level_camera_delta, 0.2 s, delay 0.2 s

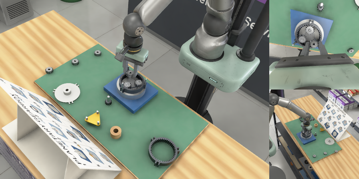R 41 758 734, 0 100 1, -90 0 43, 32. Camera 866, 6 76 65, 100 -8 0

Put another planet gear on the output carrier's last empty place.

R499510500500502500468
